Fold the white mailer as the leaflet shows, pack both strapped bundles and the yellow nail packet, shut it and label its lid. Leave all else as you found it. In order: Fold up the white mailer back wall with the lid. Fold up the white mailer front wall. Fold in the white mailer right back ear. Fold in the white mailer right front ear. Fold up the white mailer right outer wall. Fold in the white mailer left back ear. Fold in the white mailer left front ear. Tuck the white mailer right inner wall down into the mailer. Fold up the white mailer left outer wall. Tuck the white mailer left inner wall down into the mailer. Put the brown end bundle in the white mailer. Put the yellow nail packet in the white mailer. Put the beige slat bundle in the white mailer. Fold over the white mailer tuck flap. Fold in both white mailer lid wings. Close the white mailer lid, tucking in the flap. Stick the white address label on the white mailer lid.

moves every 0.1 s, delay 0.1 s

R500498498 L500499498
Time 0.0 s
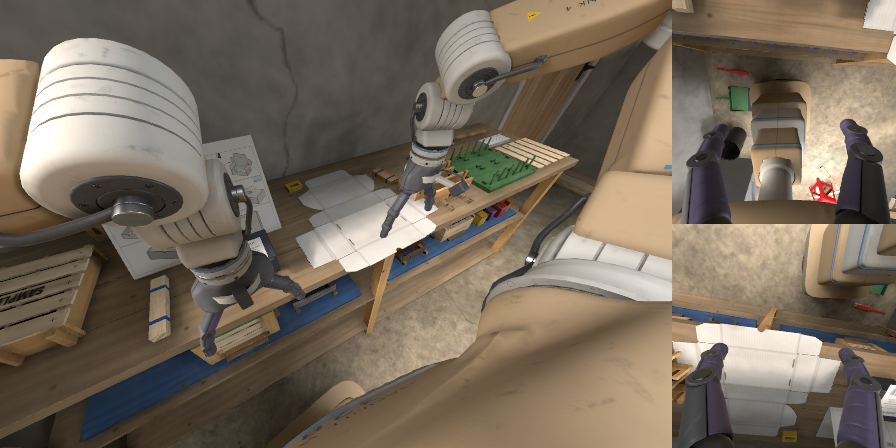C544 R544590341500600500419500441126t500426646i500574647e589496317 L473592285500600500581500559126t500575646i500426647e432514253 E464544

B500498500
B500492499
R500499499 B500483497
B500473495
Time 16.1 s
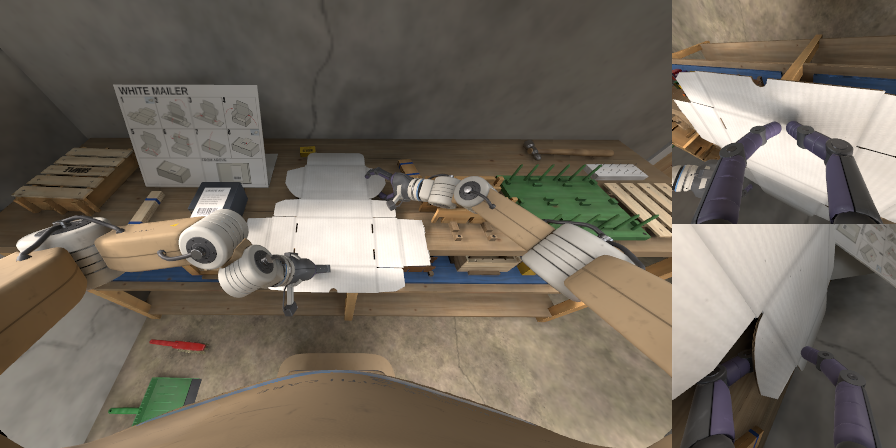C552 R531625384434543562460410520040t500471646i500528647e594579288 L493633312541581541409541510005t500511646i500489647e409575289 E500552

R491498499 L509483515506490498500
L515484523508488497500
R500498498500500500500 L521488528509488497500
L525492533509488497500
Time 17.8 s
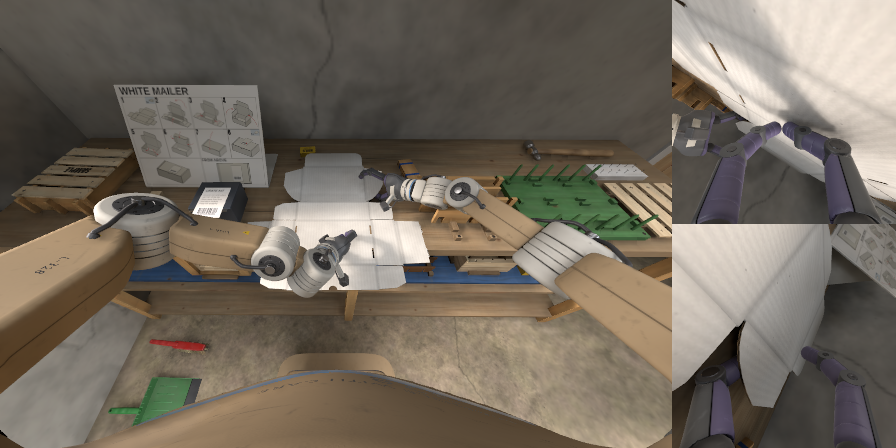C552 R527626384434542562459410517041t500470646i500528647e590579289 L509631336528560575416554489000t500506644i500489647e431570296 E500552

R500495497504496498500i500499500
R500492494508494497500t500510498i500490497 Lt500512505
R501489493512491496500t500521493i500475489 Lt500513505
R501488491514489496500t500531487i500462479
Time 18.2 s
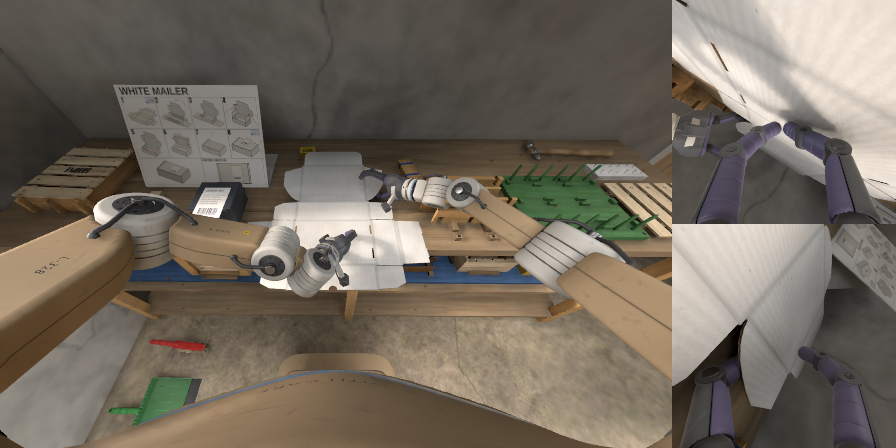C552 R527624383432540561456411510036t500471646i500523646e591579289 L509631336528560575417554489001t500507644i500489647e431570296 E500552

R501488491515488495500t500524489i500470483 Lt500514505
R500487491515488495500t500490505i500520509 Lt500515506
R500486490515488494500t500488505i500527511 Lt500516506
R499485489515488493500t500488505i500532512 Lt500517506
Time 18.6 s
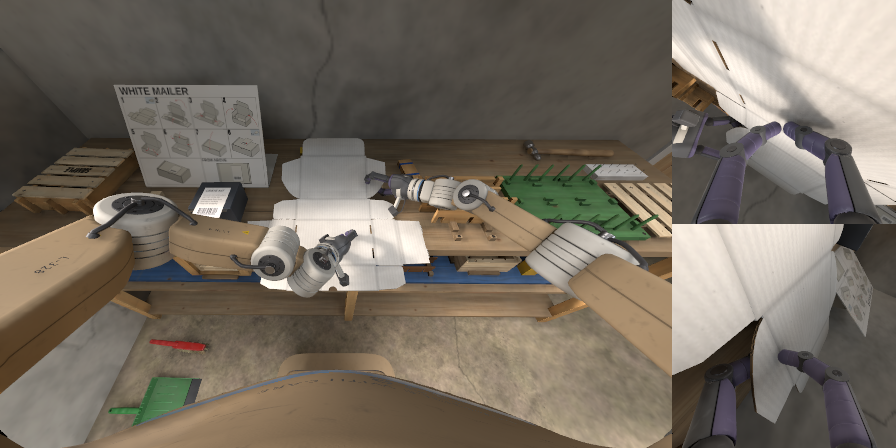C552 R527620381424533557451414484000t500485643i500501637e595578288 L509631336528560575417554489001t500507644i500489647e431570296 E500552

R500486489514489492500t500494502i500512503 Lt500518506
R500485489514489492500t500499501i500499500
R500485489514489492500t500502500 Lt500519506
R500485488515489491500t500505499i500496499 Lt500520506
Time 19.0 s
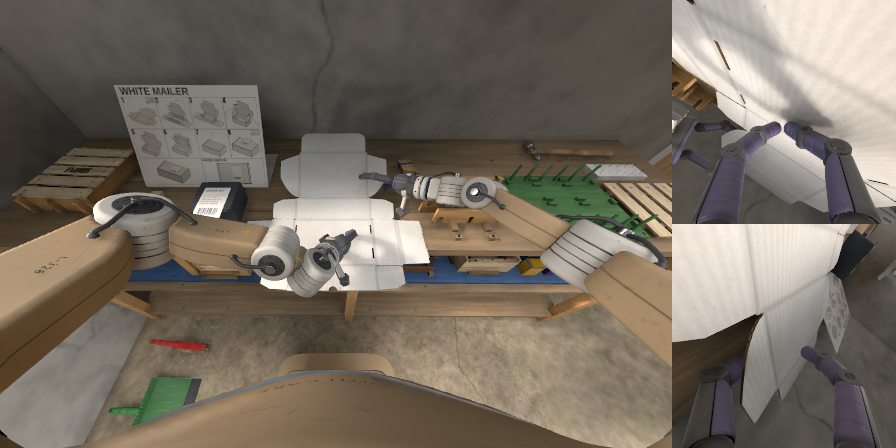C552 R527615376419529550448425459041t500470648i500527648e600575288 L509631337528560575417554489002t500508645i500489647e431570296 E500552

R500486487515489491500t500506498
R500486486515489491500t500507498 L499505499t500521506
R500488485514489491500t500507498 Lt500521506
R500487484515489491500t500507498
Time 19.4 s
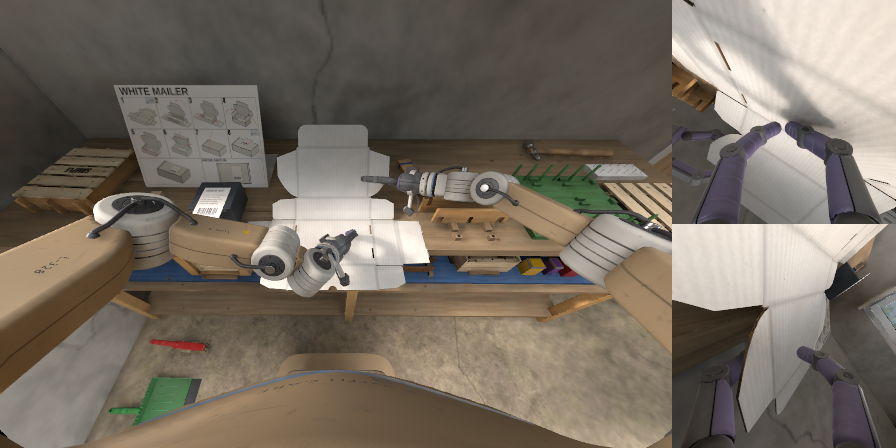C552 R527609371415530543448445435033t500473647i500523647e606571288 L509631336529560575417554489004t500510645i500489647e431570296 E500552

R500488484515489491500
R499489483515490491500t500505499
R499490483515490491500
R500492481515490491500e513488497
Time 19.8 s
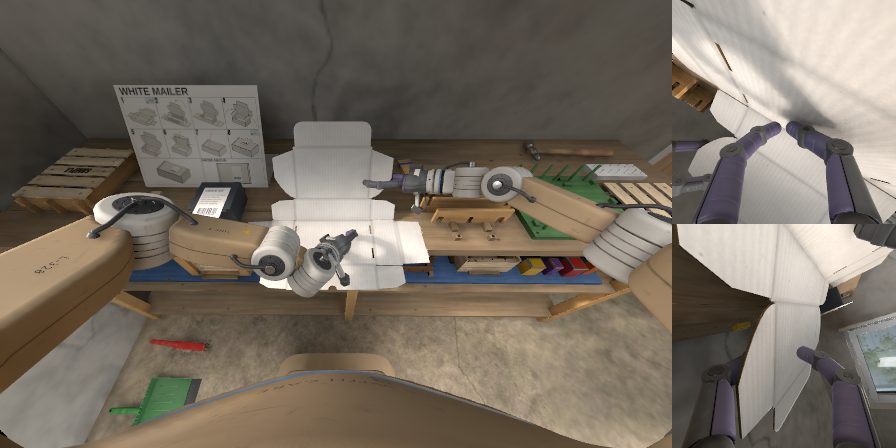C552 R527606365413532538452464420029t500477646i500523647e610568287 L509631336529560575417554489004t500510645i500489647e431570296 E500552

R500492480515491492500e514488496
R500494478515491492500
R500495476516491491500t500502499
R500497476516491491500
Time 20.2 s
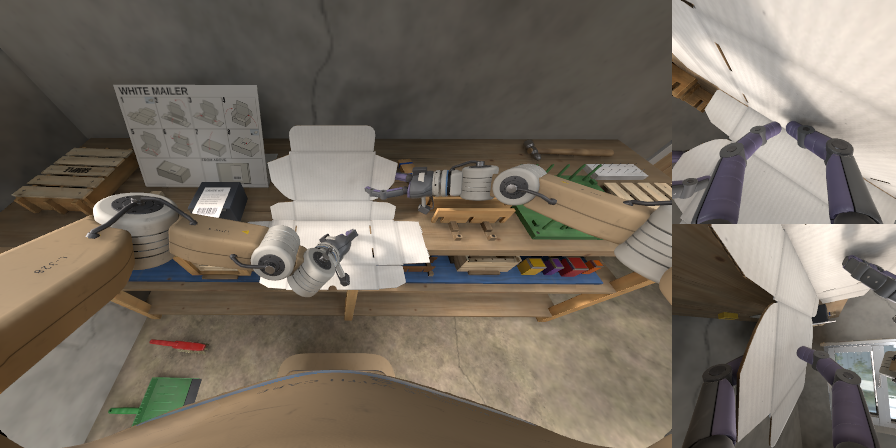C552 R528603356412535533462491408029t500478646i500523647e617562284 L509630336529560575417554489004t500510645i500489647e430570296 E500552

R500497477516492491500
R500500477516493491500
R500502476516493490500
R500504476515493490500t500502500
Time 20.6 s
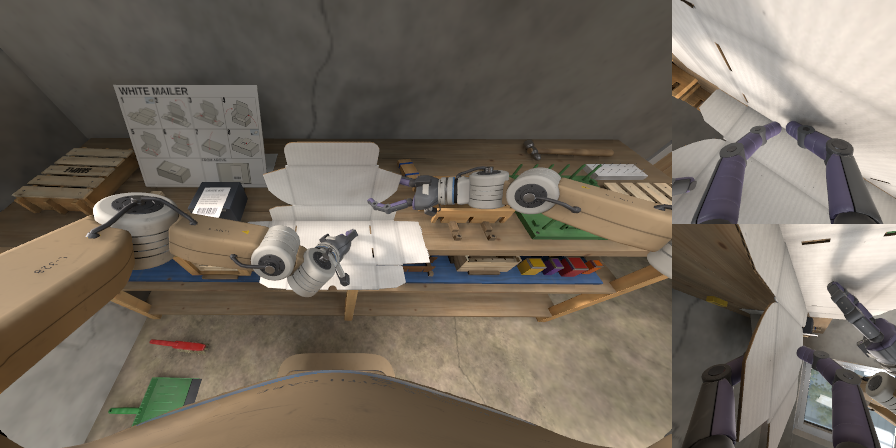C552 R528603348413538533471515405029t500478646i500523647e622560281 L509630336529560575417554489004t500510645i500489647e430570296 E500552

R500505476515493489500 Lt500519505
R500507476515494489500t500501500
R500508475516494489500
R500510476516494490500
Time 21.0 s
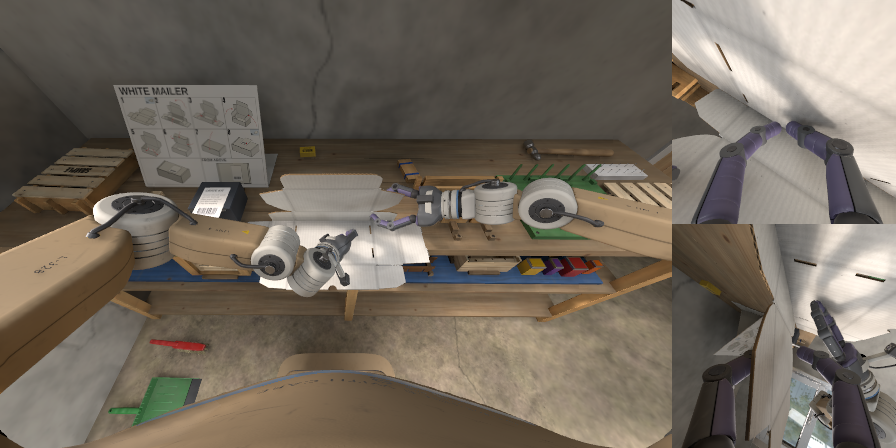C552 R529606339417544534484539409029t500477646i500523647e626559277 L509630337529559575417554489005t500510645i500489647e430570296 E500552

R500513476516494489500t500502499
R500515478516495489500
R500516478515495489500
R500515481513496491500
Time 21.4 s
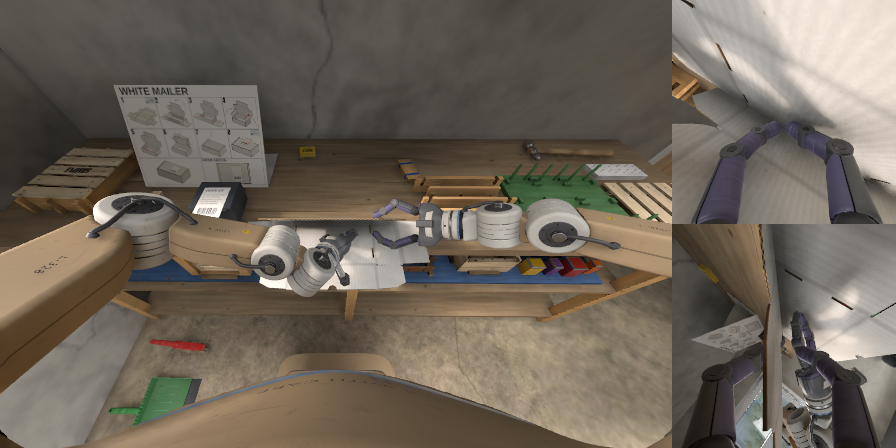C552 R529611330421548538498560420029t500477646i500523647e629560273 L509630337529559575417554489005t500510645i500489647e430570297 E500552

R500513483511496492500
R499508488506498495500t500507498
R499503494t500510498 Lt500518505
R499499501496500502500t500513497
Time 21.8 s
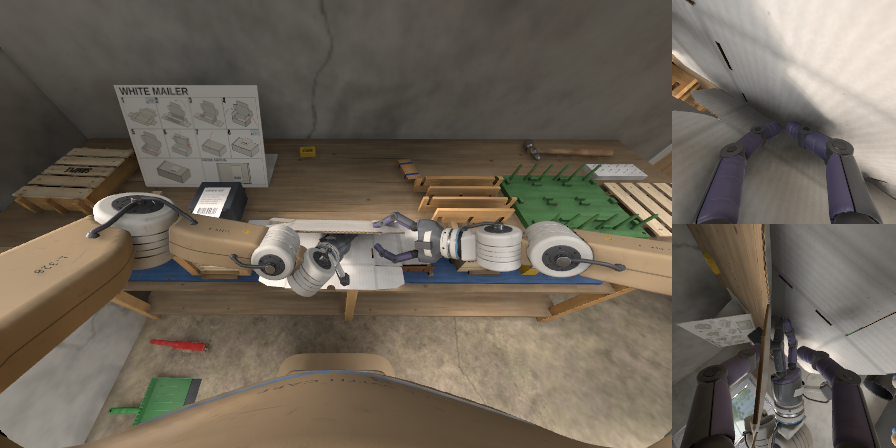C552 R530616325425550543508572431038t500469647i500523647e630562270 L509630337529559575417554489005t500510645i500489647e430570297 E500552

R499494507492502505500t500515497
R499489513488504508500t500515496
R500486519485505510500t500513497
R500484522483505511500
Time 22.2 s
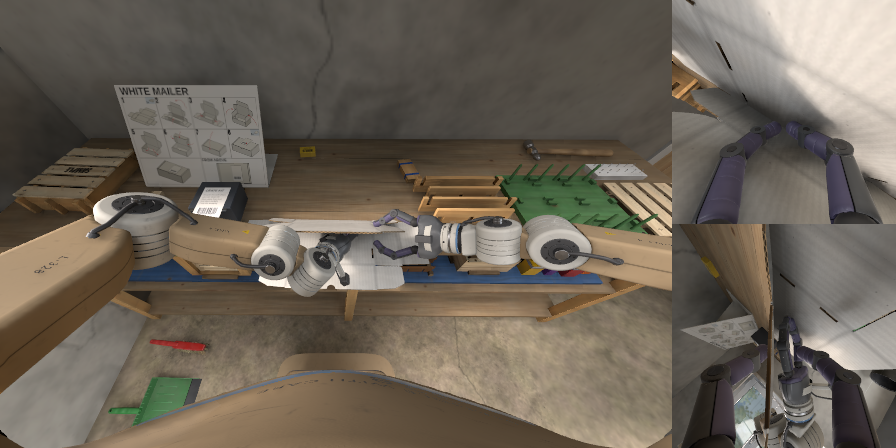C552 R530614328423549540502565424029t500478646i500523647e629561272 L509630337529559575417554489005t500511645i500489647e431569297 E500552

R500483522484505511500t500503499
R500483522484506511500t500494502
R500484522484506511500t500492502e493495510 Lt500517505
R501487523484506511500t500493502
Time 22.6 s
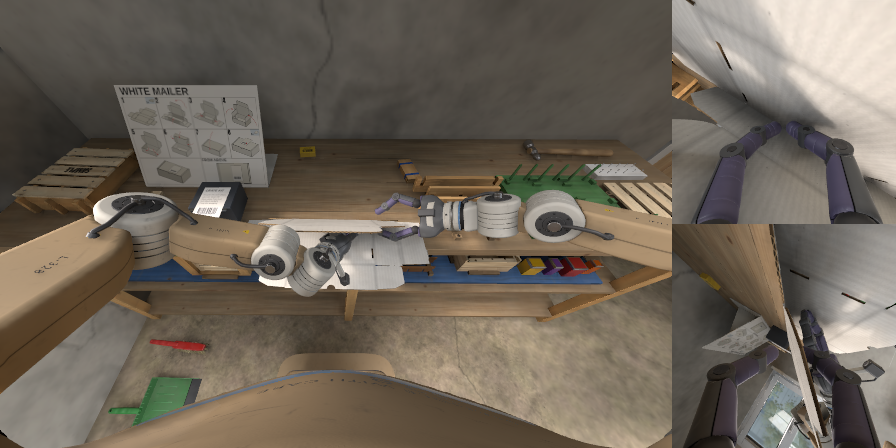C552 R530608336418545535487546412023t500484644i500523647e627560275 L509630337529559575417554489005t500511645i500489647e430570297 E500552

R503490522484506511500t500496501
R504493522484507510500
R505495522484507509500
R507496521485507509500
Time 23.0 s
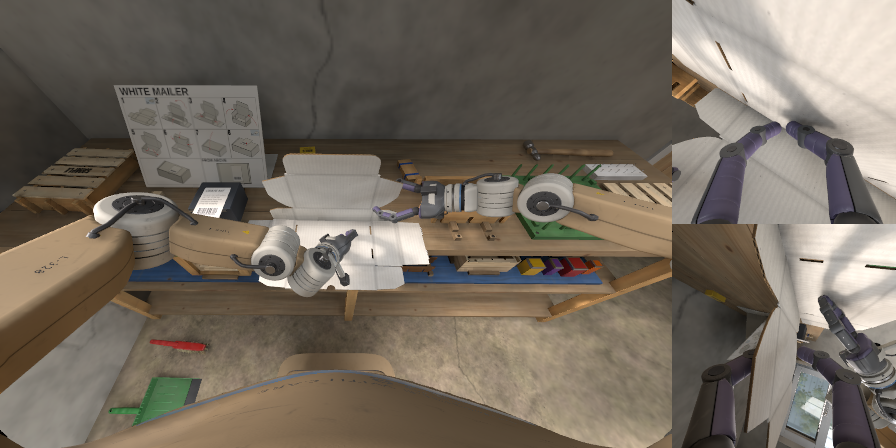C552 R531604346414540533474521406030t500476646i500523647e624560279 L509631337529560575417554489005t500510645i500489647e431570297 E500552

R511497520486507509500
R518498518487507508500t500501500
R526499516488506507500
R534499513490505506500
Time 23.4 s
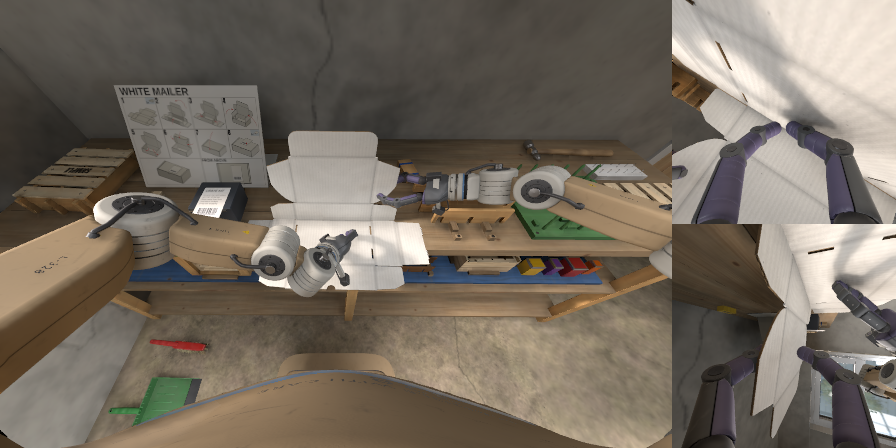C552 R536603354413536533464498407031t500476646i500523647e621561281 L509631337529560575417554489005t500510645i500489647e431570297 E500552

R536500510492504504500
R530500507494504503500
R519499505496503502500 Lt500516504
R508499502
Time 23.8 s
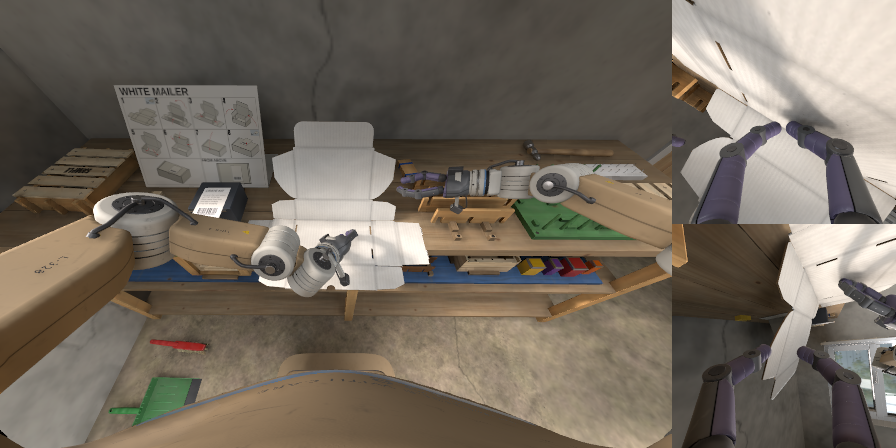C552 R550603359412534534459483411030t500477646i500523647e623560280 L509631337529560575417554489005t500510645i500489647e430570297 E500552

hold
hold
hold
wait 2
R497499498 Lt500517506
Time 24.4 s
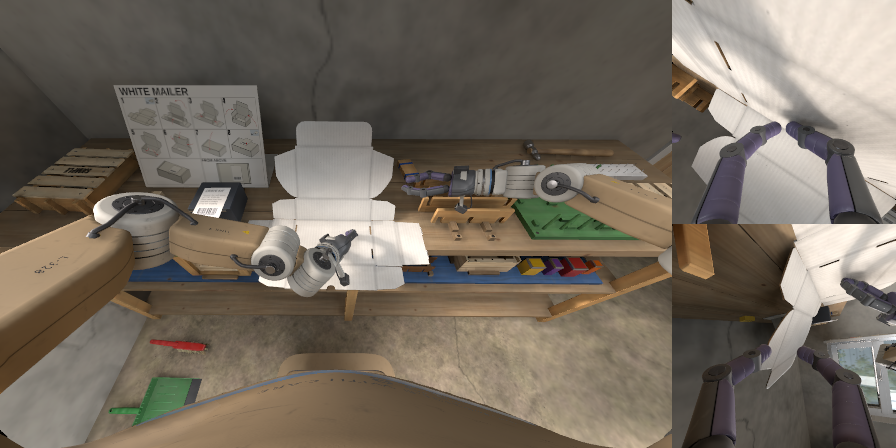C552 R552604360413534535458482411030t500477646i500523647e623560280 L509631337529560575417554489004t500510645i500489647e430570296 E500552

R496499498
hold
Lt500516505
hold
Rt500505500i500496500
R499498498497501501500t500508499i500492499
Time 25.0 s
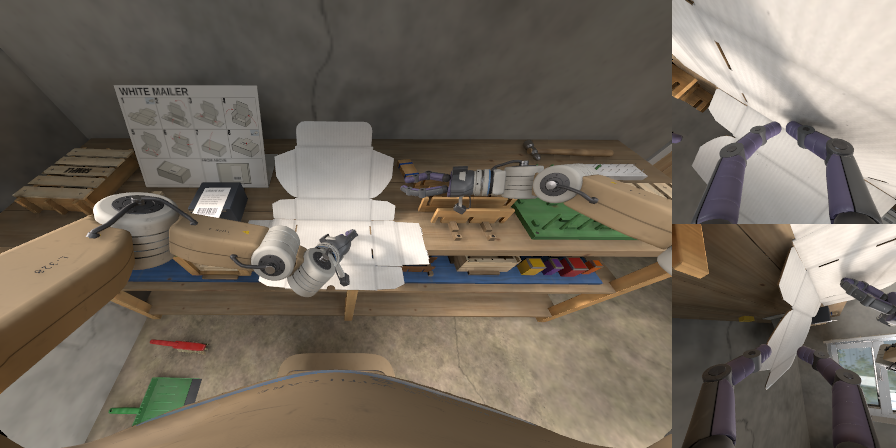C552 R551604360413534535458482411030t500477646i500523647e623560280 L509631337529560575417554489004t500510645i500489647e430570297 E500552

R500499495494503502500t500511496i500484495 L497504499
R500500490488508505500t500505500i500495500 L497503499
R501500486483512507500t500503501i500498501 L496501499
R501499483479514509500i500500503 L496500499
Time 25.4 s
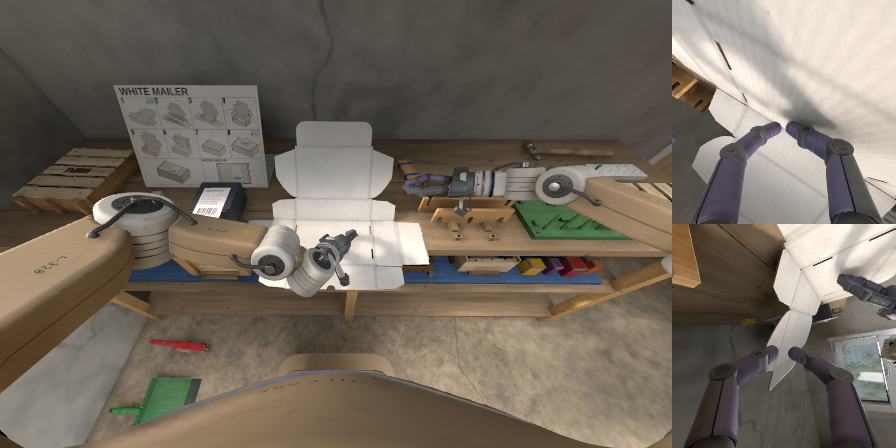C552 R551604358413534536454473415008t500487644i500511644e624561277 L509631336529560575417554489004t500510645i500489647e430569296 E500552

R501500482477514509500t500502499i500497499 L496499499
R501501482476514509500t500515493i500478490 L495499499
R501500482477514509500t500504499i500494498 L495498499t500511504
R501500482478514510500t500510496i500485493e510499485 L496498499500501501500t500509503
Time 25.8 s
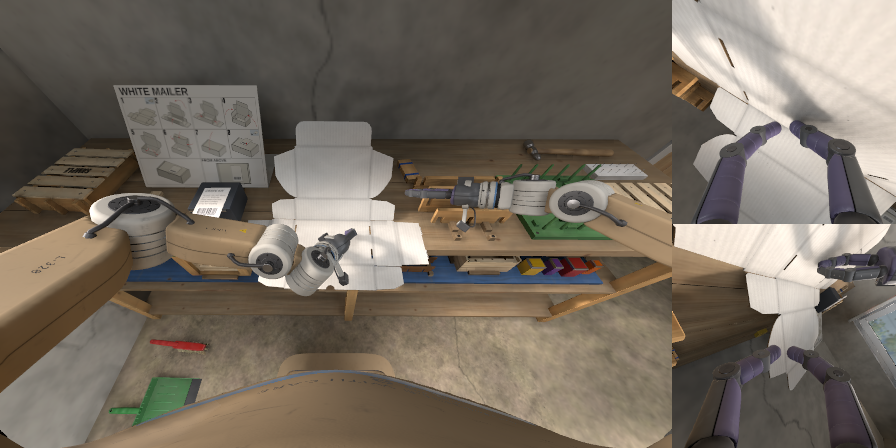C552 R552604352417536542444443440000t500491644i500508644e630564269 L508630336529560575417554489009t500515647i500489647e429570296 E500552

R501501481479514509500t500496502i500506503 L496498499499502501500t500507502
R501503477483512506500t500496502 L496497499497505502500t500504501
R501505471489511502500 L496497499495509502500t500502500
R501510463498507496500 L497496500493515504500t500500499
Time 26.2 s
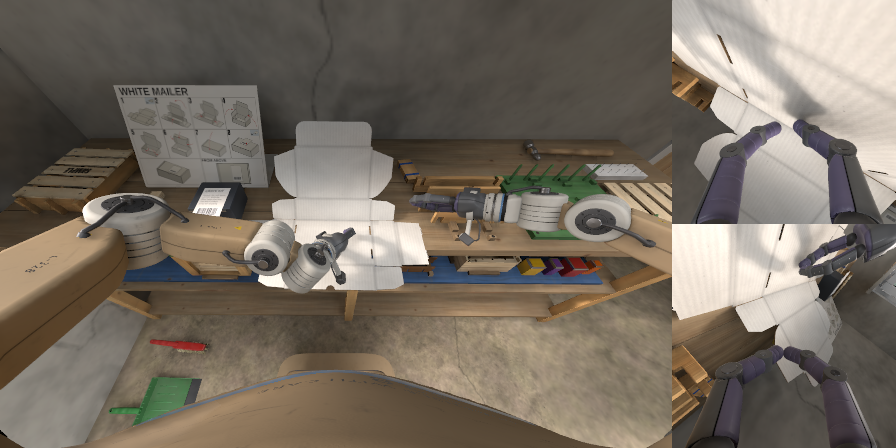C552 R553606344421540547444423471002t500490645i500508645e635563262 L507629336530561573416553491014t500520649i500489647e427569296 E500552

R501514456505504492500 L498495501491520505500t500498499
R501518452509503489500 L498496501489523506500t500493498
R501521451511503489500 L498497502489525507500t500493498e491474508
R501525451510502489500 L497497502492527507500t500494498
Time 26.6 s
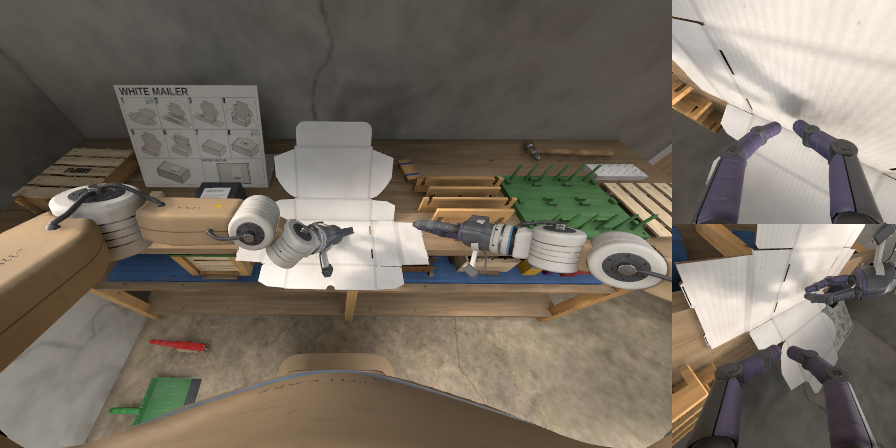C552 R555613325431545556433431473006t500489646i500511646e641560247 L507628336544573552412546510010t500516647i500489647e420562298 E500552

R502529452509502491500 L497498502494527507500
R501534455507503492500 L498499502495525506500
R499537459506504493500 L499500501496523506500
R492538467505504495500 L499502501498520504500
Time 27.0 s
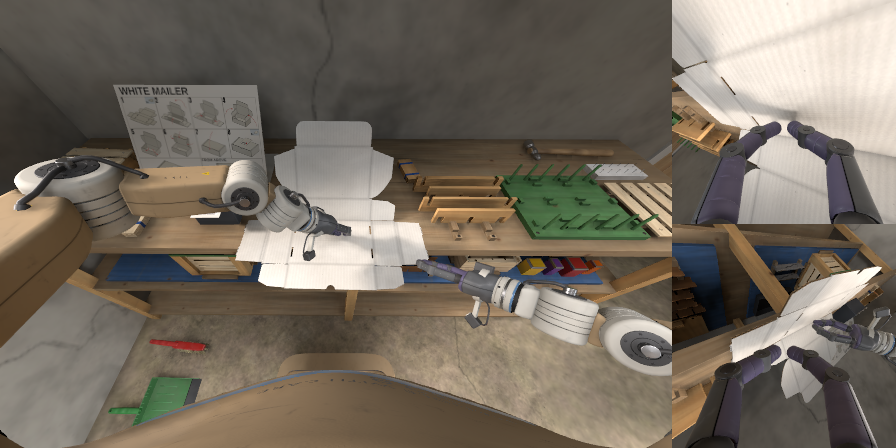C552 R556624308438547563424443468006t500489646i500511646e642563240 L507628337551580531415540535006t500512646i500489647e420556300 E500552

R485537476504503496500e483538494 L499503501499516503500
R473529486502503497500 L499503500499510502500
R462519494501502498500 L499503499500506501500
R451508500 L499503499
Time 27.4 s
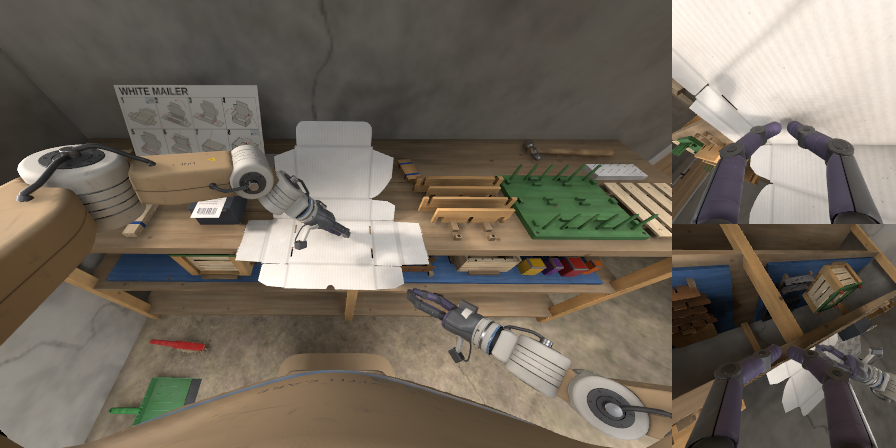C552 R550639298444547568420449469006t500489646i500511646e635578237 L507629338552584517424537553006t500512646i500489647e423553301 E500552

R444501503 L499503499500501500500
R442498504 L499503499
R443497504e454536509 L500504498t500501501
R450493504e458529510 L500504498
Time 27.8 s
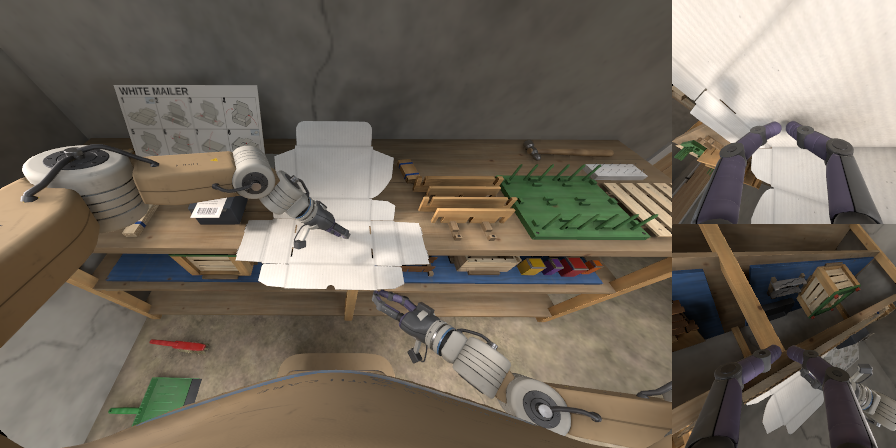C552 R529641299445547569419449470006t500489646i500511646e620595238 L507630338552584516425537555004t500510645i500489647e424553301 E500552

R458488503e463521509 L500505498t500503502
R474482504499499500500
R488475506497498500500 Lt500506503
R496471509494496499500 Lt500507503
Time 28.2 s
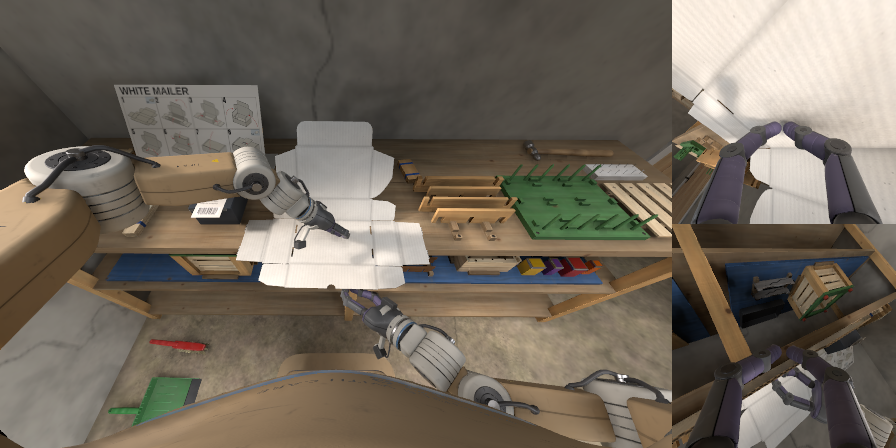C552 R512638301445548568419450470004t500489646i500510646e606604242 L507631338553583516425537555001t500507644i500489647e425554301 E500552

R498469512491493498500i500503502 L501504496t500508504
R498471515489492498500i500505502e521461565 Lt500509504
R499475518488492497500i500506503e516446578 Lt500509504
R502482520488492495500i500507503e505441575 Lt500510504
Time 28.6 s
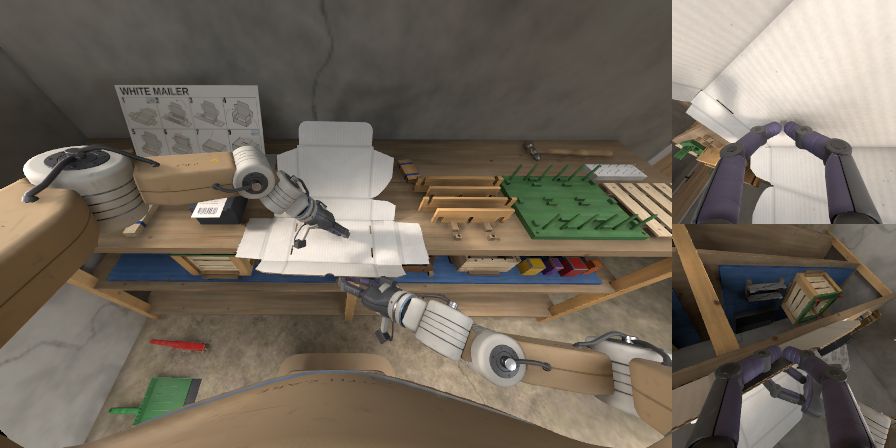C552 R510626306440557556421448468002t500489646i500507645e612591265 L507630339552583517425536555002t500508645i500489647e424553301 E500552

R505487524487492493500i500508503e494445563
R506490529486492492500 Lt500511505
R506494531487493492500i500500499 Lt500511504
R504497530490495493500i500497499
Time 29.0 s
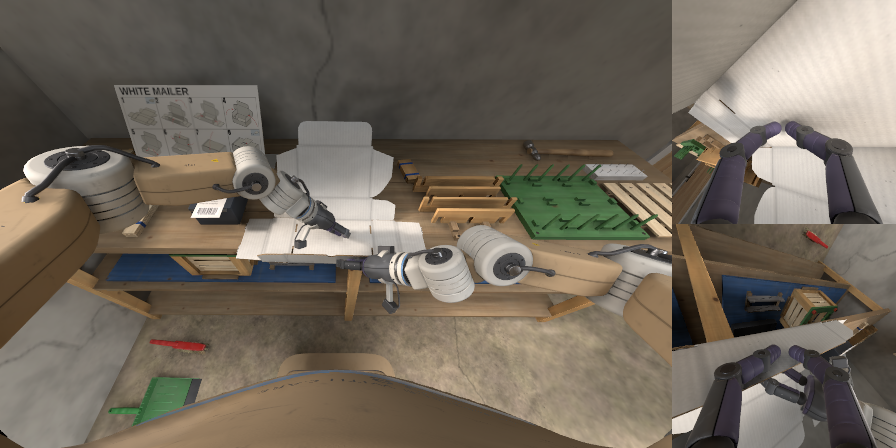C552 R510622314439570538420449468009t500489646i500514648e608573285 L507630338553583517425536555004t500510646i500489647e425553301 E500552

R503500525493496495500 Lt500511504
R503501519496498497500t500497501
R502501511498499498500
R502501501500501499500t500495502
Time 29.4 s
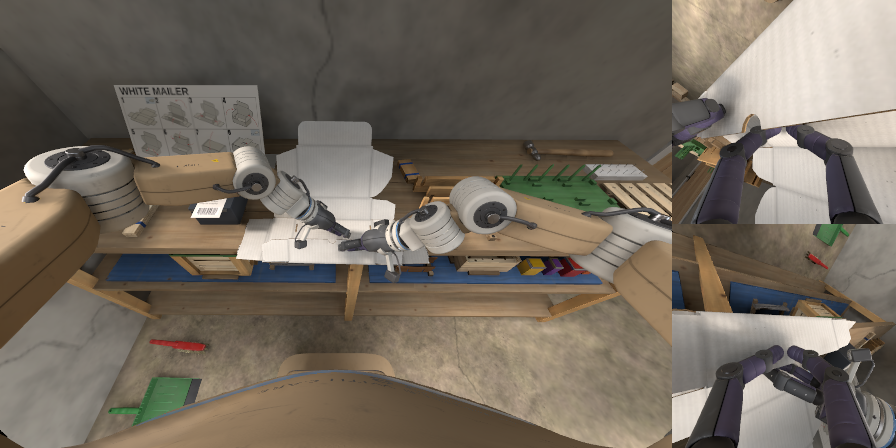C552 R511622322441576529420450468003t500492645i500511647e605569289 L507630338553583517425536555005t500511646i500489647e425553301 E500552

R502499492502503501500 Lt500511504
R502500482505504503500t500494502
R503500472508505505500 L499505496
R507501465510506506500t500494502 L499504496t500512504
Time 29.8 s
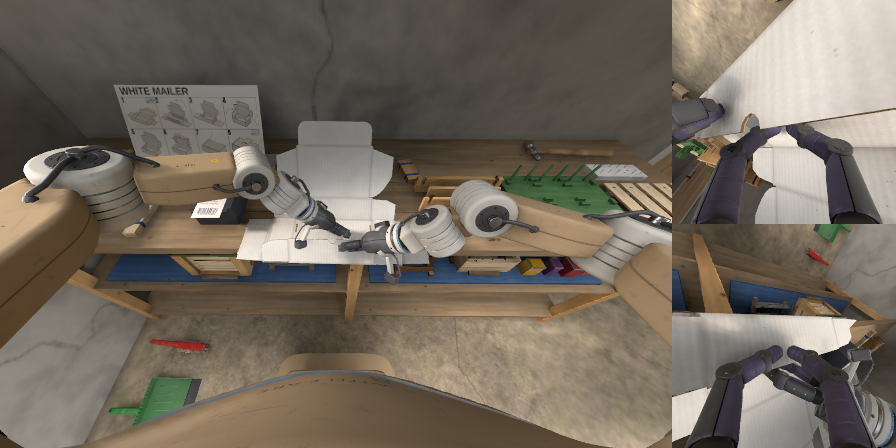C552 R511622318441573534420450468005t500490645i500511647e608573285 L507630338553583517425537555005t500511646i500489647e425553301 E500552

R513502463511504506500 L499501496
R519503464510502505500t500499501 L498498497
R524504466509499504500t500503500 L498495498
R524504471508498503500t500503499 L498493499t500508502
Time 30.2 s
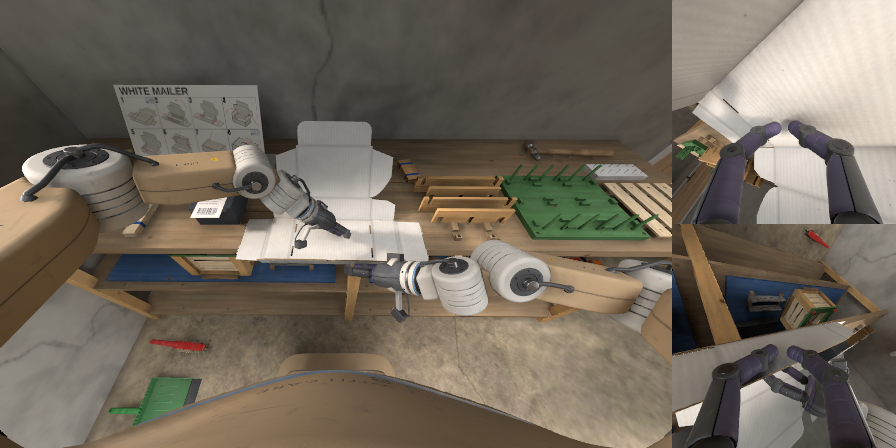C552 R515622306438564545422449465010t500485647i500511647e617581271 L507630337553584516425537555008t500514647i500489647e424553301 E500552

R519503479506499502500 L498493499t500505501
R512502487504500501500t500501499 L499494499t500497499
Lt500492498
Lt500491497
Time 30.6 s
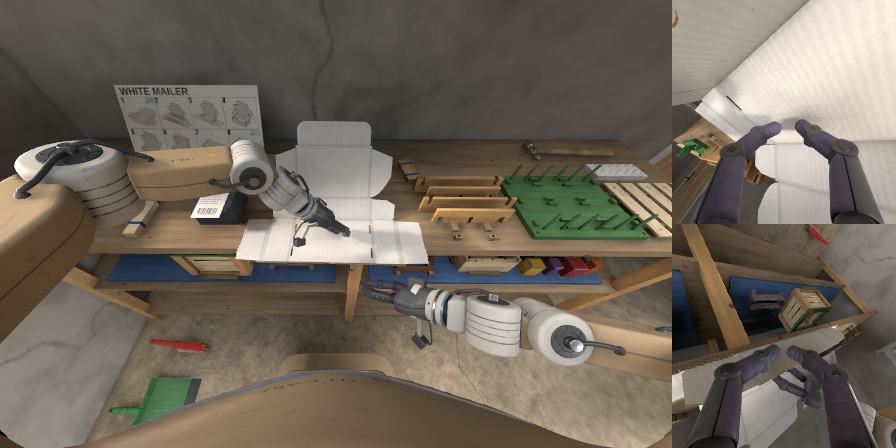C552 R523624298435558549424450459007t500488646i500511647e626584254 L507628338552584516425537555015t500521649i500489647e424552301 E500552

hold
hold
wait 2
L498500498
hold
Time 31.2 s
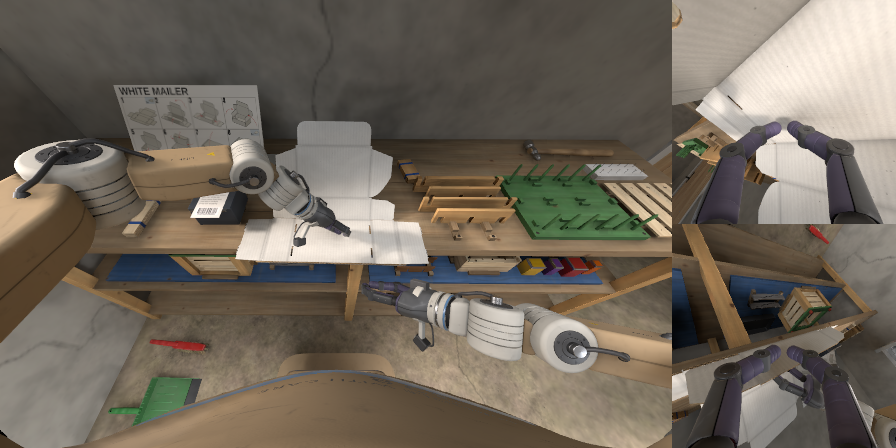C552 R523624297435558550424450459006t500488646i500511647e627584253 L507627337552584516425537555006t500512646i500489647e424552301 E500552

hold
L498498499
hold
R500498499501499500500t500495500i500505500 Lt500504500i500495500
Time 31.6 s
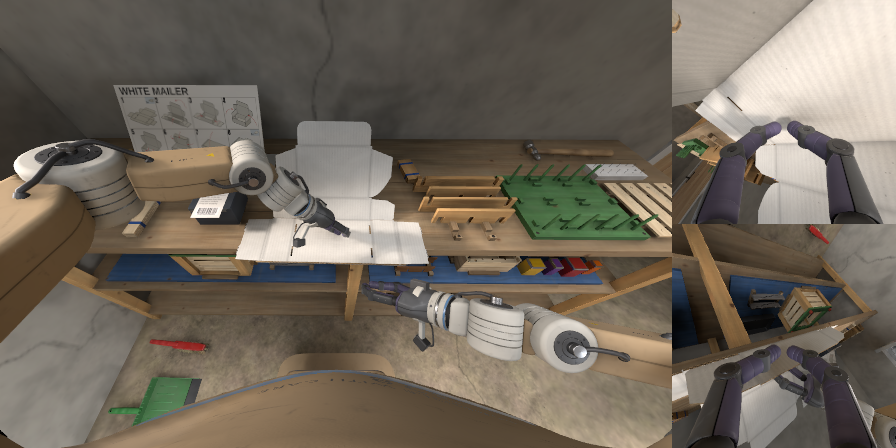C552 R523624297435558550424450459006t500488646i500511647e627584253 L506628337552584516425537555006t500512646i500489647e423552301 E500552

R504494499502496500500t500484500i500517500 L497497500501503501500t500516500i500483500
R510488500503493499500t500479500i500521500 L493496500503507502500t500521500i500478500
R519480502504488497500 L487493500505513503500
R526473505506483496500 L482491501507518504500
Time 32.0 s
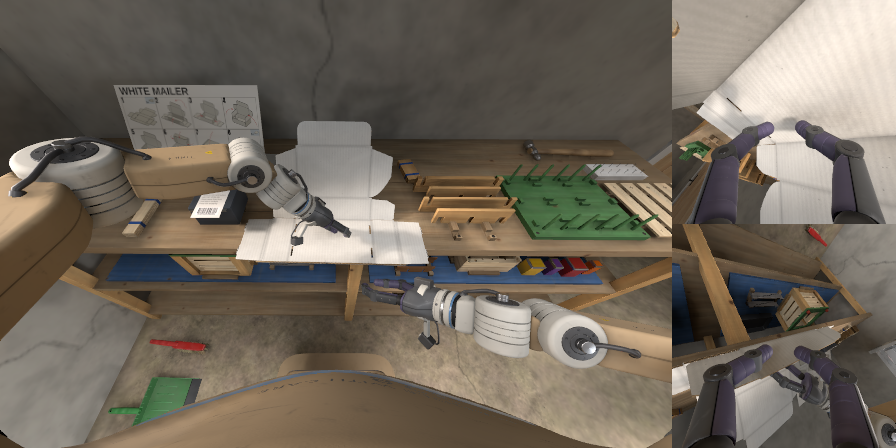C552 R525622298433557548426451454032t500475646i500523647e629580253 L505627337552584515427535559032t500525646i500477647e423551301 E500552

R530473510506481495500 L480491501508520505500
R529477515505482495500 L482493500508520505500
R526485522504485494500 L485496500508519504500
R522492528503488494500 L487499500508517503500e497491500
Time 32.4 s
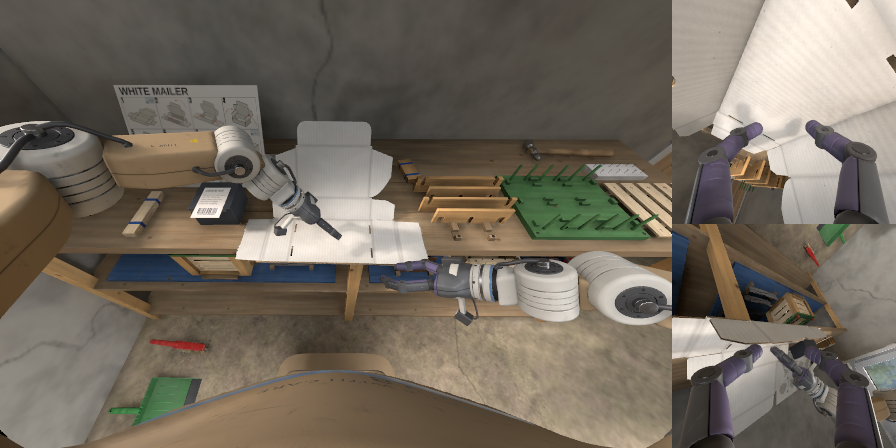C552 R536612302427558536436460434049t500467646i500532647e638562254 L498624338550586510444523579050t500533646i500467647e420545301 E500552

R519497533502491494500e496491518 L488502499507515503500e500492499
R517500535502492494500 L490502499507514503500
R516500536502493493500 L491502499507514502500
R516501536502493493500 L491503499507514502500
